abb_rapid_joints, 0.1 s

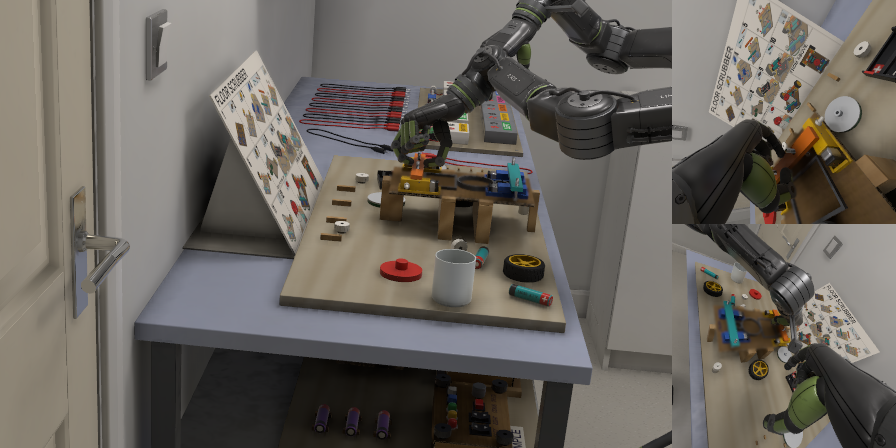R joints 65 57 -42 115 83 -83 7, 452 -205 1046, 0 0 -100, 71 70 0, 50, tips 15 3 125, 15 91 125, 6 44 74, -10 40 66, -22 39 59. L joints 75 0 -76 69 24 -95 51, 606 3 938, 7 40 -91, -100 3 -6, 8, tips 16 -30 106, 18 -61 109, 6 -45 64, -10 -43 57, -22 -42 52. Torso joints 409. Base. Camera 598 1779 1453, 8 -94 -34, -99 -10 6
T_ROB_R: MoveAbsJ [64.6,56.8,-42.2,115.4,83.5,-82.6,6.7], vmax, fine, tool0;
T_ROB_R: g_MoveTo 49.7;
T_ROB_R: Set_thumb [14.8,2.5,124.6];
T_ROB_R: Set_index [14.5,90.9,125.2];
T_ROB_R: Set_middle [6.2,43.6,73.8];
T_ROB_R: Set_ring [-9.8,40.2,65.7];
T_ROB_R: Set_little [-21.6,39.5,59.1];
T_ROB_L: MoveAbsJ [74.9,0.1,-76.1,68.5,24.2,-95.0,51.5], vmax, fine, tool0;
T_ROB_L: g_MoveTo 8.0;
T_ROB_L: Set_thumb [16.5,-29.6,106.5];
T_ROB_L: Set_index [18.0,-60.5,108.6];
T_ROB_L: Set_middle [6.3,-44.8,64.0];
T_ROB_L: Set_ring [-10.3,-43.1,57.1];
T_ROB_L: Set_little [-22.3,-41.8,51.8];
Set_torso [408.6];
Set_base [0.0,0.0,0.0];

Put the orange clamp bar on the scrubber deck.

T_ROB_R: g_MoveTo 49.8;
T_ROB_R: Set_thumb [15.1,2.1,124.5];
T_ROB_R: Set_index [14.6,91.6,125.1];
T_ROB_R: Set_middle [6.2,43.3,73.6];
T_ROB_R: Set_ring [-9.8,40.3,65.9];
T_ROB_R: Set_little [-21.6,38.7,58.3];
T_ROB_L: MoveAbsJ [75.0,0.0,-76.1,68.6,24.1,-95.2,51.5], vmax, fine, tool0;
T_ROB_L: g_MoveTo 12.2;
T_ROB_L: Set_thumb [16.5,-25.6,106.5];
T_ROB_L: Set_index [17.0,-63.5,108.6];
T_ROB_L: Set_middle [6.3,-44.8,62.5];
T_ROB_L: Set_ring [-10.4,-43.2,57.1];
T_ROB_L: Set_little [-21.5,-41.7,51.1];
